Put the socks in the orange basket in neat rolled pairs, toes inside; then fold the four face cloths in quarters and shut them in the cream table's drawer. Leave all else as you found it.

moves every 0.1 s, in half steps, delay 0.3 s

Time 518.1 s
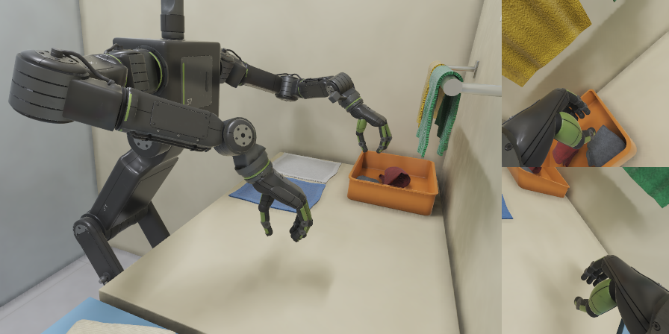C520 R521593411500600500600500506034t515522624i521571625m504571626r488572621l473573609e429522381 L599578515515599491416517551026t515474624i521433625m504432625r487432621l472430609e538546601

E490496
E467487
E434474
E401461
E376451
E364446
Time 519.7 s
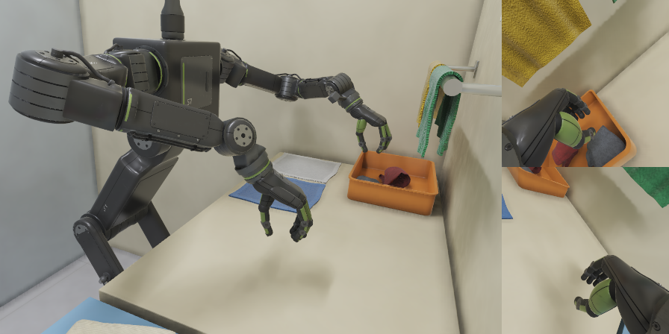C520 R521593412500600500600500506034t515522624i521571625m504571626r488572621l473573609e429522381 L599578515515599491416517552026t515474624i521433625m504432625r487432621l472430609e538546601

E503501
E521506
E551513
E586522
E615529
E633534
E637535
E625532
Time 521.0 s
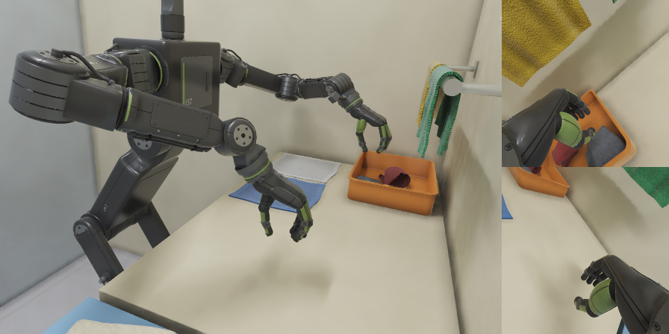C520 R521593412500600500600500506034t515522624i521571625m504571626r488572621l473573609e429522381 L599578515515599491416517552026t515474624i521433625m504432625r487432621l472430609e538546601

hold
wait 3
R499496503
R503494507504502498500
R508490514510504498500
R512486523516508497500
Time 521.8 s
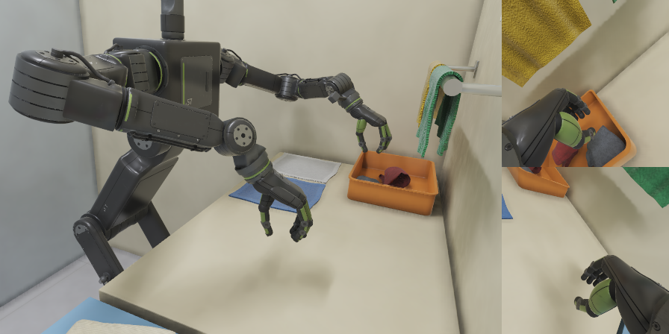C520 R521593412500600500600500506034t515522624i521571625m504571626r488572621l473573609e429522381 L599578515515599491416517552026t515474624i521433625m504432625r487432621l472430609e538546601

R518480531523512497500
R521474539530514493500e516492502
R528466544536516493500
R532458554541518495500
R537452558549522496500e525494502
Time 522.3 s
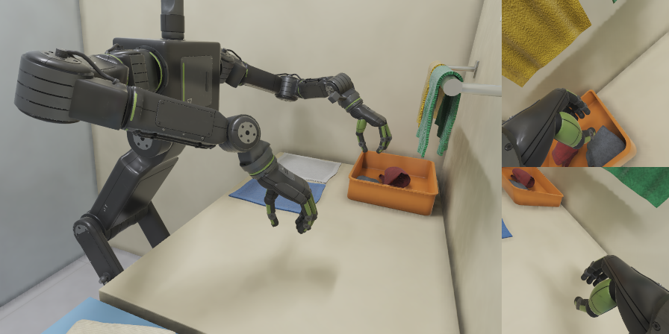C520 R525589419504598517600497497034t515522624i521571625m504571626r488572621l473573609e431522381 L599578515515599491416517552026t515474624i521433625m504432625r487432621l472430609e538546601

R538442562555524496500e528490503
R542432565560524498500e528492503
R545420568565526500500e533486505
R545414568571528504500e533488505
R544402566579528505500e534486507
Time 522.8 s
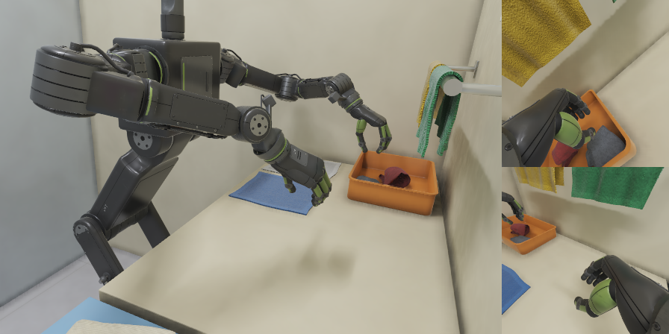C520 R536575436514580558597500476034t515522624i521571625m504571626r488572621l473573609e437519381 L599578515515598491416517552026t515474624i521433625m504432625r487432621l472430609e538546601

R544396561585526509500e536486508
R546388554588524512500e536490508
R545380548594524515500 L498496501
R543382542598522520500
R541380534602518523500
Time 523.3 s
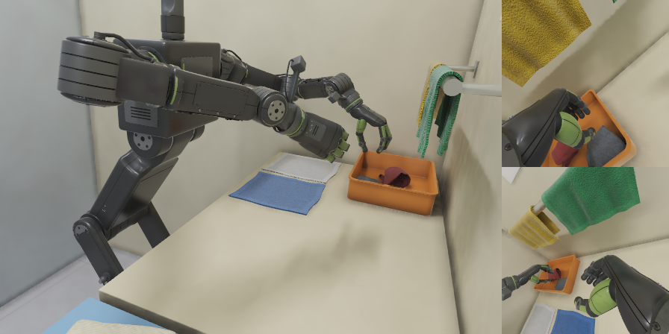C520 R548550453528531591589528463034t515522624i521571625m504571626r488572621l473573609e444516383 L599578515515599491416517552026t515474624i521433625m504432625r487432621l472430609e538547601

R541382524604516524500
R539388514608514527500e540482517
R536394506611510530500e542478521
R535404500612504532500e539482520
R533416496612500532500e540484522
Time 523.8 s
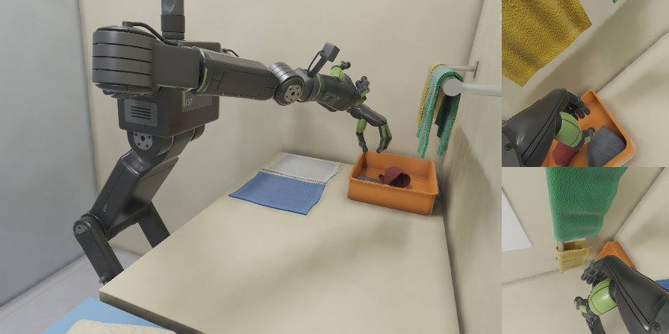C520 R562513461548450572571570501034t515522624i521571625m504571626r488572621l473573609e457511387 L599578515515599491416517552026t515474624i521433625m504432625r487432621l472430609e538546601

R532428493612500532500e538484522
R530442493612498532500e539486524
R528456494611496530500e538482527
R524466496611494528500e536482528
R520476500608494527500e531482526
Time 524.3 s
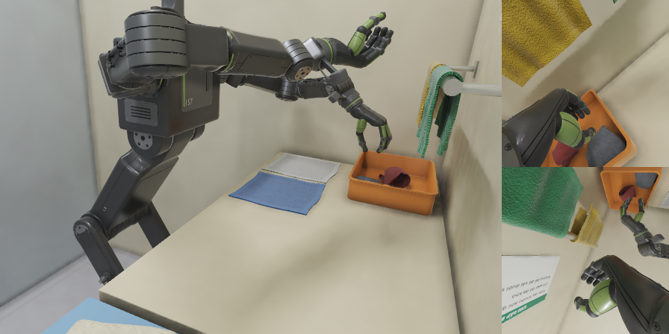C520 R573491458571429501550551570034t515522624i521571625m504571626r488572621l473573609e467506393 L599578515515599491416517552026t515474624i521433625m504432625r487432621l472430609e538546601

R517486504605494526500e533482529
R515494509603494525500e531482530
R510500513599496522500e529482531
R505506517596498519500e525484528
R502510519591500517500e526486530
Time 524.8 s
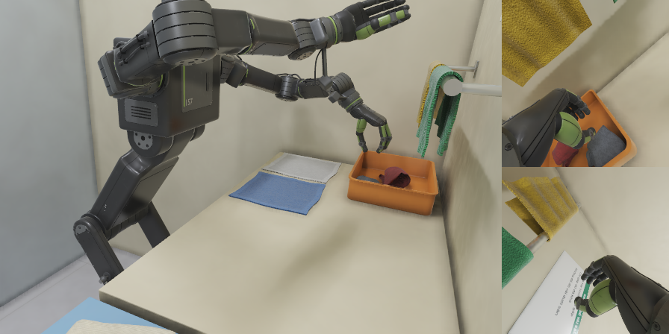C520 R580488456586477454542478588034t515522624i521571625m504571626r488572621l473573609e475500401 L599578516515599491416517552026t515474624i521433625m504432625r487432621l472430609e538546601

R501512522586502517500e524486529
R497514523579504516500e522486530
R493514525574506513500e521488528
R491514524567508512500e518488527
R488514523561510510500e518490525
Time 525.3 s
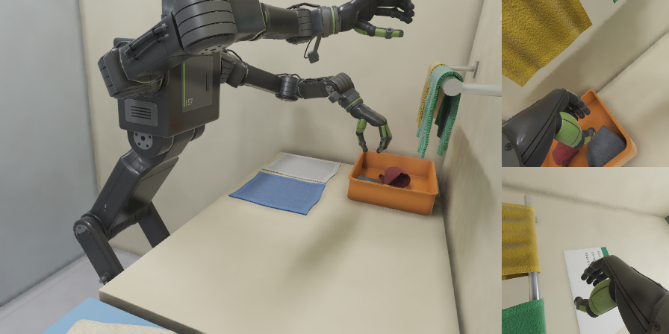C520 R582492461585528455550430552034t515522624i521571625m504571626r488572621l473573609e481497407 L599578516515599491416517552026t515474624i521433625m504432625r487432621l472430609e538546601

R488516523555510511500e515490524
R487512521548510510500e514490522
R487510519541510508500e511492519
R488510516536510506500e510494518
R488510512530510504500e509496516
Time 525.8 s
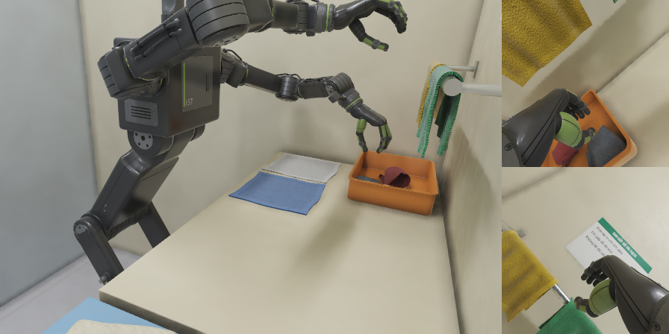C520 R580498469577559474561421503034t515522624i521571625m504571626r488572621l473573609e485493414 L599578516515599491416517552026t515474624i521433625m504432625r487432621l472430609e538546601

R489506509524508505500e507496512
R491504508517506504500e504496509
R493502505512504501500e503498507
R495502502507502501500
hold
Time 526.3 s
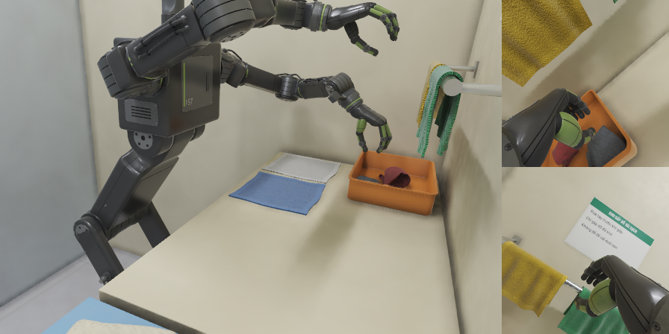C520 R577501473571569486565428476034t515522624i521571625m504571626r488572621l473573609e487492418 L599578516515598491416517552026t515474624i521433625m504432625r487432621l472430609e538546601

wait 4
R494498496
hold
hold
hold
R499498498t500493500i500508500m500507500r500508500l500508501 L496492502499500498500t500507500i500493500m500493500r500492500l500492500
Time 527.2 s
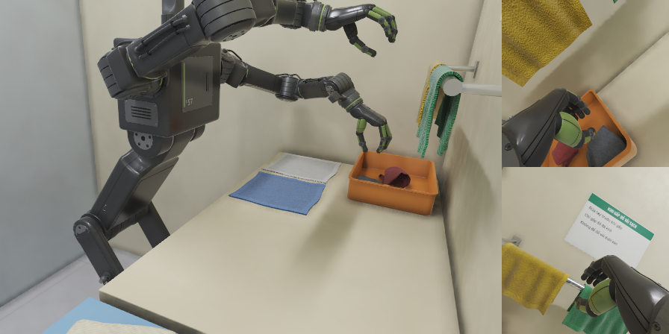C520 R576502474571570488565429472034t515522624i521571625m504571626r488572621l473573609e487491418 L599578516514598491416517552026t515474624i521433625m504432625r487432621l472430609e538546601

R502498499t500488500i500512500m500512500r500512500l500513501 L493484503498498495500t500516500i500484500m500484500r500487501l501486500
R504498500t500490500l500510500 L490470507495496493500r500487500
R509498500 L487456510492496491500r500491500l501493500
R513498501 L487440515490496487500l500496500
R516498502 L485430515486494484500
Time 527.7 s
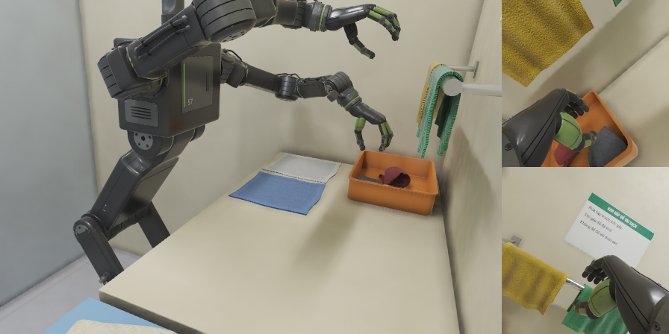C520 R577502474571570488565429472055t515512624i521582625m504582626r488582621l473585610e488491419 L598575516517598489416521550053t515487624i521419626m504419626r487420622l473418610e537546603

R518498501 L488424516486492482500e484478529
R518498501 L489424516486492482500e484478529
R518498501 L491422515484494483500e486478524
R520500500 L493422514484494483500
R520498500 L497418512486496482500
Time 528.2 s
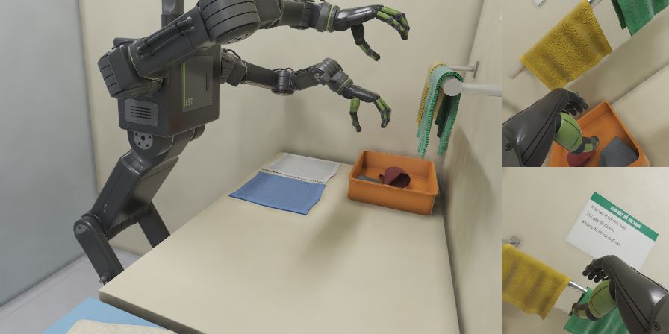C520 R583502474571570488565429472058t515511624i521583625m504583626r488584621l473586609e490492421 L596557520532592479418539542058t515490624i521417625m504417625r487416622l473414610e533541610

R519498503 L500416511488498483500
R519498503 L505414511490502487500
R520498500 L508410509490504487500
R520498500 L513408510490504487500
R519500503e509500516 L514410507490502487500
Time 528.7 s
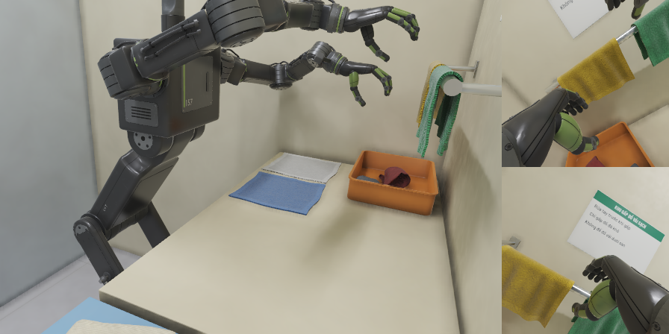C520 R589503475571570488565430472058t515511624i521583625m504583626r488584621l473586609e493494424 L597535523546583469424555534058t515490624i521417625m504417625r487416622l473414610e531536614

R519498503 L518418505490502487500
R519496503 L519424503490504487500
R520500500 L522440499491504489500
R520498500 L526454495492502491500
R518498501 L540466487495500493500
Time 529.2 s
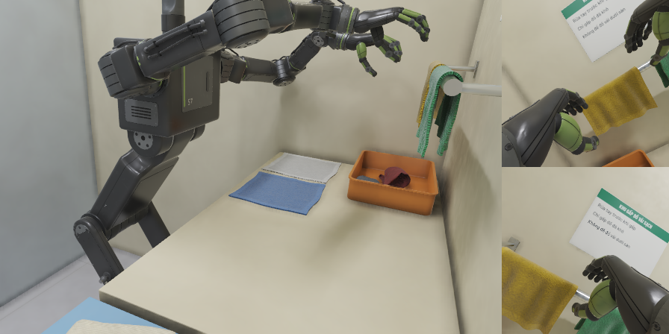C520 R594503476571570488565430472058t515511624i521583625m504583626r488584621l473586609e495494428 L602514525553575461431565530058t515490624i521417625m504416625r487416622l473414610e533533613

R516498502 L550472480
R513500501 L553482477e530492458
R511498500 L548488479
R504498500 L533492486499500498500
R500496500499500498500 L518494490
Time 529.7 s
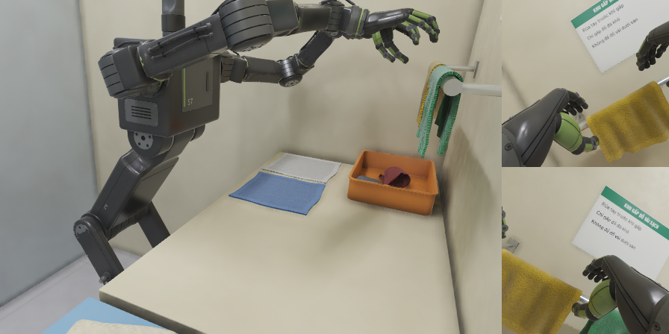C520 R601503477571570488565430472058t515511624i521583625m504583626r488584621l473586609e497496432 L615504522557570457435570528058t515490624i521417625m504416625r487416622l473414610e540531604

L507496495
hold
R497498499
R497498499
hold
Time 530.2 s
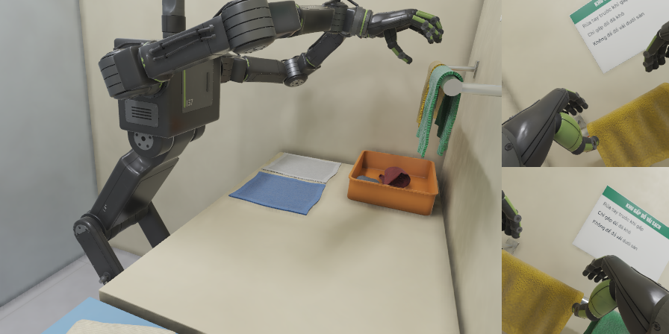C520 R602503477571569488565429472058t515511624i521583625m504583626r488584621l473586609e498496433 L620503520557570456435571528058t515490624i521417625m504416625r487416622l473414610e542531600

hold
L495498498
L494498496
hold
L497496497
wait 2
R501502497 L501502497
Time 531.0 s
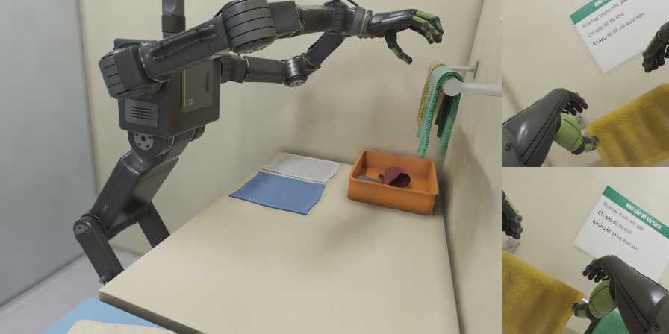C520 R602503477571569488565429472058t515511624i521583625m504583626r488584621l473586609e498497433 L620503519557570456435571528058t515490624i521417625m504416625r487416622l473414610e542531599

R507508495 L505508496
R509514492 L509514492
R513516490e507506506 L513516490
R513516490 L515516489
R514516492 L514514492
R511516491 L512514493
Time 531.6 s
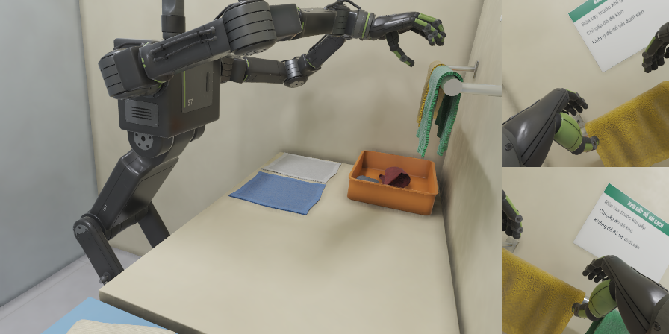C520 R604506476571570488565429472058t515511624i521583625m504583626r488584621l473586609e499498433 L622506518557570456435571528058t515490624i521417625m504416625r487416622l473414610e543532598

R508508492 L508508494
R500502496 L502502495
hold
hold
L496498500
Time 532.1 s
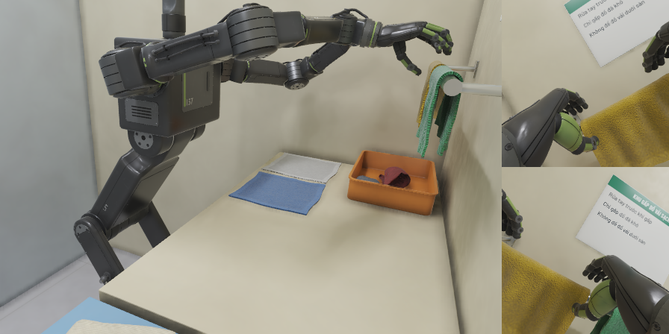C520 R608510474571570488565429472058t515511624i521583625m504583626r488584621l473586609e500500434 L626510517557570456435571528058t515490624i521417625m504416625r487416622l473414610e543533597

R497498499
R499500498 L499498498
R501502497 L501500497
R503504497 L502504495
R505506496 L504506494
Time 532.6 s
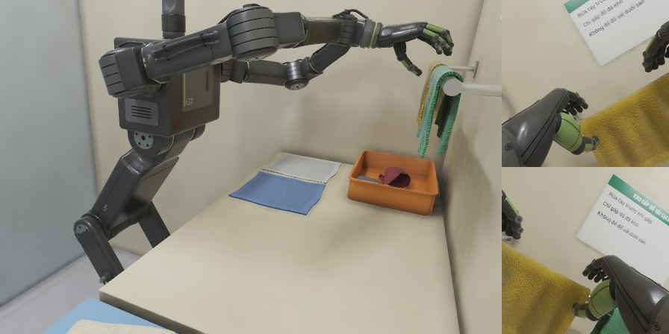C520 R608510474571569488565429472058t515511624i521583625m504583626r488584621l473586609e500500434 L626510517557570456435571528058t515490624i521417625m504416625r487416622l473414610e543533597

R507508495 L505508496
R507508495 L505508496
R505506496 L507508495
R503506497 L506506493
R503506497 L502504495
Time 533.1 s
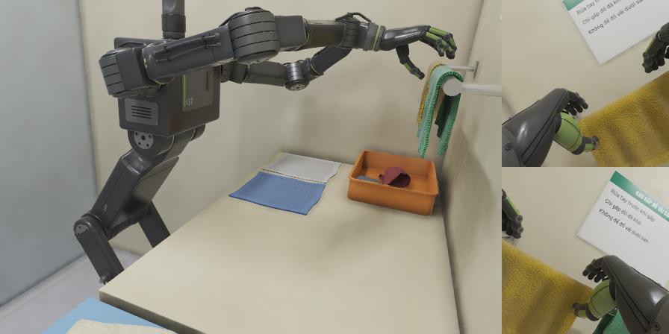C520 R610512473571570488565429472058t515511624i521583625m504583626r488584621l473586609e501502435 L628512516557570456435571528058t515490624i521417625m504416625r487416622l473414610e544534595

R502504495 L501502497
L499500498
hold
hold
hold
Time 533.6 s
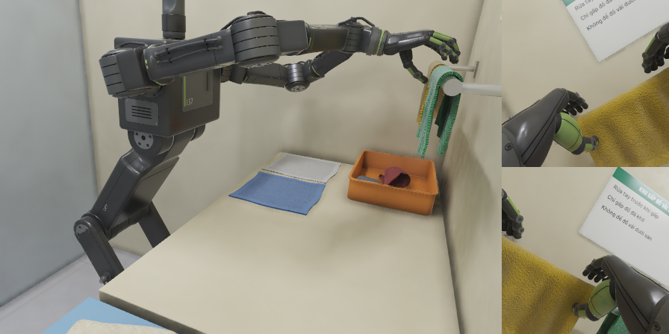C520 R612514473571570488565429472058t515511624i521583625m504583626r488584621l473586609e502504435 L630514515557570456435571528058t515490624i521417625m504416625r487416622l473414610e544535594

hold
Rt500513500i500488500m500488500r500488500l500488500 Lt500487500i500512500m500512500r500512500l500511500
hold
Rt500512500i500488500m500487500r500488500l500490500 Lt500488500i500512500m500512500r500512500l500509499
Rt500500499i500499500m500499500r500494500l500494500 Lt500491500l500509499
Rt500505499i500497500m500498499r500494500l500494500 Lt500498500i500506499m500507499r500506500l500504500
Rt501510498i500495499m500497499r500495500l500495500 Lt500498500i500506499m500507499l500504500
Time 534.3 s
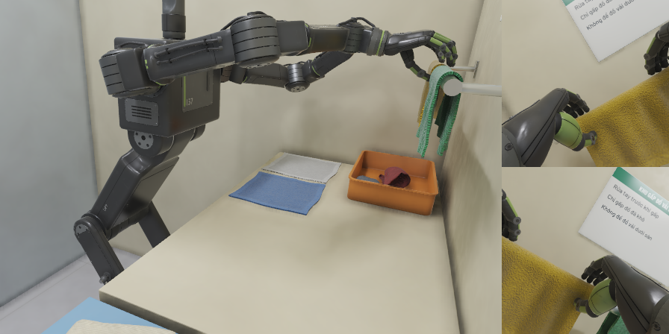C520 R612514473571569488565429472036t515521624i521572625m504572626r488573621l473575609e501504435 L630514515557569456435571528037t515479624i521427626m504426626r487427622l473424610e544535594

Rt501512498i500494499m500496499 Li500503500m500503499r500507499l500505500
Ri500495499m500496499l500498500 Lt500495499i500504499m500503499
Rt501511498r500496500l500498500 Lt500490498i500507499m501505499
Lt501490497i500507498m501505498r501503499l500502500
Rt501512498i500495499m500496499r500496499 Lr501503499
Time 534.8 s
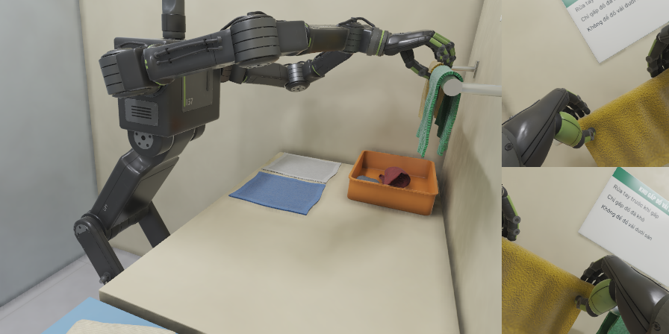C520 R612514473571569488565429472029t515524624i521568625m504569625r487567622l472567609e502504435 L630513515558569456436571528027t515473624i521432626m504430626r487432622l473434609e544535594

Rl500499500 Lt500494499i500506499m500505499l500502500
hold
Rt501513497i500495499l500499500
Rm501496499 Li499505499m500505499l500501500
Lt500498499m500504499r500501500l500502500
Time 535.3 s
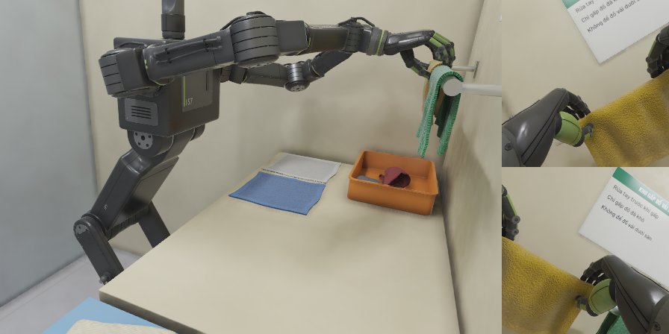C520 R612514473571569488565429472029t515524624i521567625m504568625r487567622l472565609e502504435 L630513515558569456436572528016t516466623i521436625m504433625r488434622l472437609e544535594

Lt499500500i500503499
Lt500501501i500502500m500503500
Lt500502501
Lt500502501i500501500
Lt500501500i500502500l500501500
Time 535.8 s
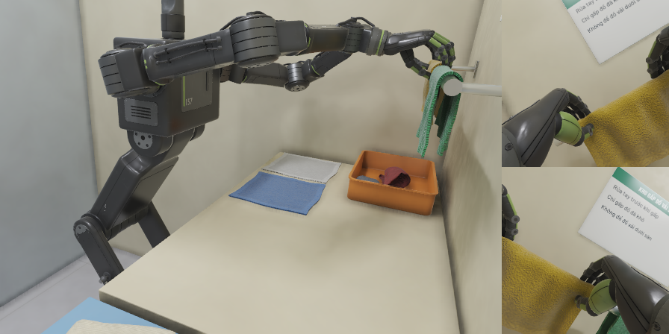C520 R612514473571569488565429472028t515524624i521567625m504568625r487567622l472564609e502504436 L630512515558569456436572528017t515466623i521436625m504433625r488435622l472439609e544535594

hold
hold
Lt500501500i500501500
hold
hold
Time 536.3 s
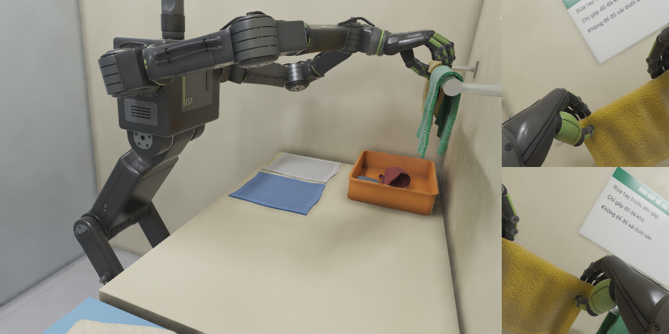C520 R612514473571569488565429472028t515524624i521567625m504568625r487567622l472564609e502504436 L630512515558569456436572528019t515469624i521436626m504433626r488435622l472440609e544535594

hold
hold
hold
hold
hold
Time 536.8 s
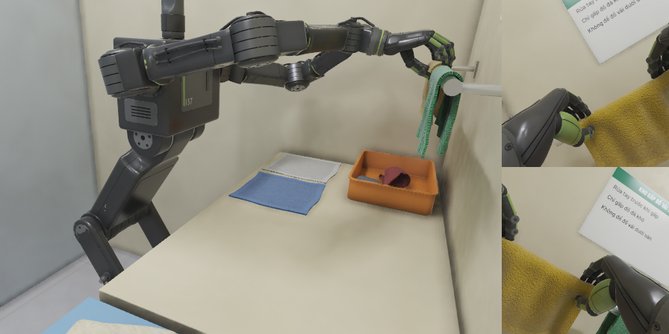C520 R612514473571569488565429472028t515524624i521567625m504568625r487567622l472564609e502504436 L630512515558569456436572528020t515470624i521436626m504434626r488435622l472440609e544535594

hold
hold
hold
hold
hold
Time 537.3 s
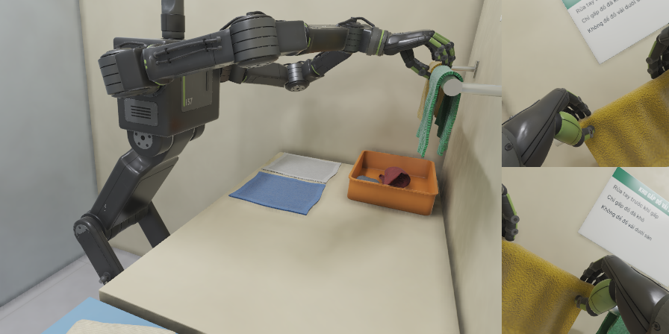C520 R612514473571569488565429472028t515524624i521567625m504568625r487567622l472564609e502504436 L630512515558569456436572528020t515470624i521436626m504434626r488435622l472440609e544535594

hold
hold
hold
hold
hold
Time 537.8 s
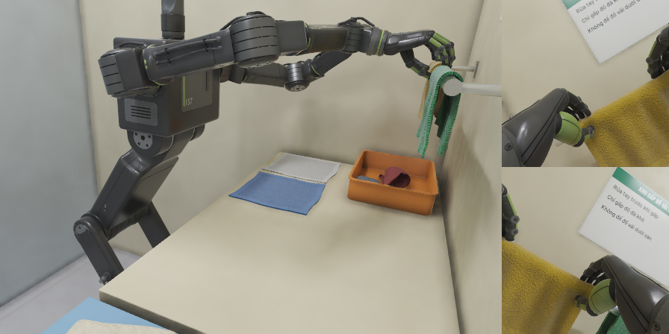C520 R612514473571569488565429472028t515524624i521567625m504568625r487567622l472564609e502504436 L630512515558569456436572528020t515470624i521436626m504434626r488435622l472440609e544535594

hold
hold
L499506498
R496496502 L497500499t500496499i500503499m500503499
R495494502 L496498500t501492498i500505498m500505499
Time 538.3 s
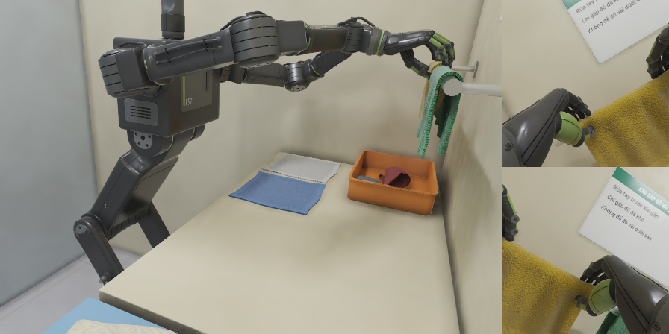C520 R612514473571569488565429472028t515524624i521567625m504568625r487567622l472564609e502504436 L630512515558569456436572528020t515470624i521436626m504434626r488435622l472440609e544535594

R492492501 L494498501t501490497i499507498r500501500
R490492502m500496499 L492496501
R491492500i499495499l500499500 Lr500501500
R495496498 L494496501m500503499r500501500
R498498496i500497499m500497499 Lt500498500
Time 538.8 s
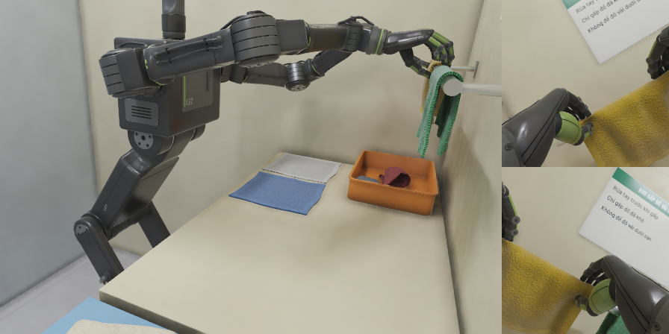C520 R611513473571569488565429472024t515527624i521566625m504567625r487566622l472564609e501503435 L629512515557569456436571528008t516462622i520441624m504436625r488436622l472440609e544534595

R498498496t500506499i500497500r500499500l500499500 L496496500r500501500l500501500
Rm500497500 Lt500497500m500502500
R496498495t500506499r500499500l500499500 L496496500i500503499r500501500l500501500
Rt500507498i500497499m500497499r500499500l500498500 L495496498t500497499m500503499l500501500
R498498496t500507498i500497499m500496499r500499500 L495494498t500497499i500504499m500503499r500501500l500501500
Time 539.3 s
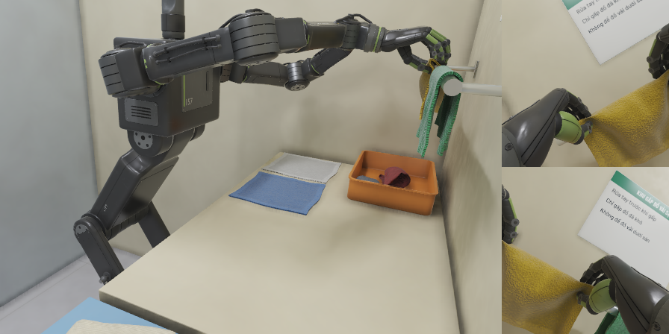C520 R610512474571569488565429472016t516532623i521562625m504565625r487563622l472563609e501502435 L629511516557570456435571528006t516460622i520441624m504438625r488437622l472441609e544534595

R497498497i500497499r500499500l500498500 L496494500l500501500
R497498497r500499500 L496496500r500501500
R497498497r500499500 L496496500
Rr500499500 L496496500t500496499m500501500r500501500l500501500
R497498497r500499500 L496494500i500504499
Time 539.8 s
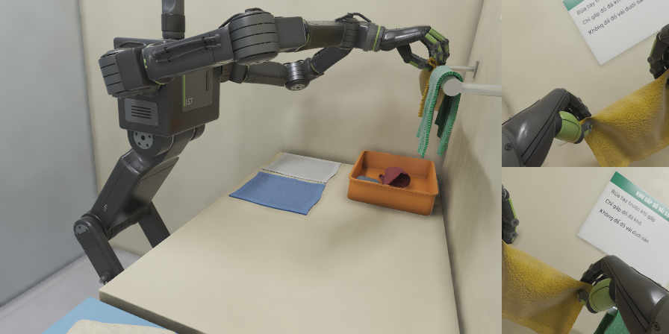C520 R610512474571569488565429472010t516536622i521559624m504563625r487562622l472560609e501502435 L628511516557570456435571528004t516460622i520442624m504441624r488438622l472442609e544534595

R495496498r500499500 L493494499r500501500
Rr500499500 Lm500501500
R496496500r500499500 L496496500i500505499r500501500
R496496500m500498500r500499500 L496494500m500501500
R494496501r500499500 L494494501t500495499r500501500l500501500
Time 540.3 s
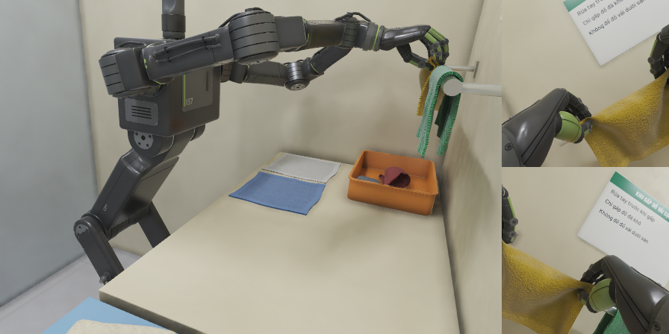C520 R610511474571569488565429472008t516537622i521559624m504562625r487561622l472560609e501502435 L628510516557570456435571528003t516460622i521442625m504441624r488440621l472443609e544533595

Rt500503500r500499500 Lm500502500
R496496500i500498500m500498499r500499500l500499500 L493496499i500505498r500501500
R496494500m500497499r500499500 L493494499t500494498i500506498l500501500
R493494499t500503499i500497500r500499500l501498500 Lm500502499r500501500
Rt500504499m500497499r500499500 L496494500
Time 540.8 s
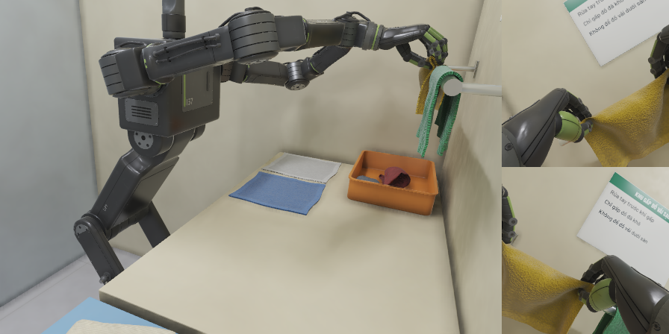C520 R609511474571569488565429472006t516539622i521559624m504561625r487559622l472560609e501502435 L627510516557570456435571528002t516460623i521442625m504442625r488441621l472444609e544533596

R495496498i500497499r500499500 Ll501501500
R496496500i500497499m500498500r500499500l500499500 L493494499r500501500
R494496501t500504499m500498500r500499500
R494496501r500499500l500499500
R493494499t500505499i500496499m500498500r500499500l500499500 L496496500r500501500
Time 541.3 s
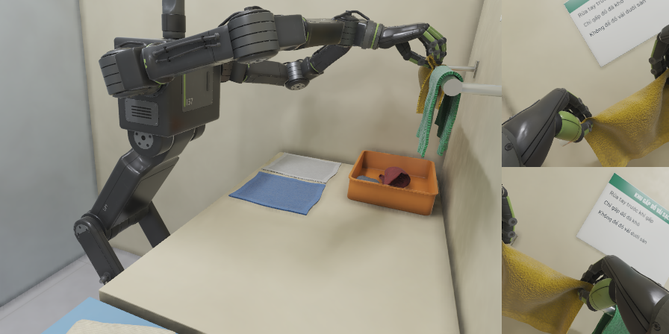C520 R609510474571569488565429472004t516539622i521558624m504559624r487558622l473558609e500501434 L627509516557570456435571528002t516460623i521442625m504443624r488442621l473445609e544533596

Rr500499500 L494494501
R496496500m500498499r500499500l500499500
R496496500t500506498i499495499m500497499r500499500l500499500 Lr500501500
R494494501r500499499l500499500 L496496500
Rr500499499 L494494501
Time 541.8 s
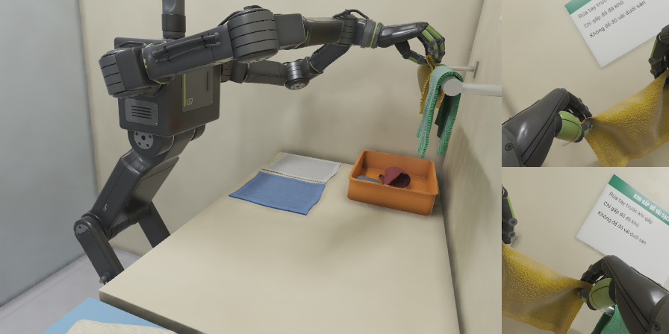C520 R608510474571569488565429472004t516539623i521558625m504558625r487556622l473557609e500501434 L626509517557570456435571528002t516460623i521442625m504443624r488443621l473445609e544533596

R493496499i500495498l500499500 Lr500501500
R493494499 L493494499
R494492501e498492505 L493494499
R492492501 L492492501r500501500
R490492502 L490492502
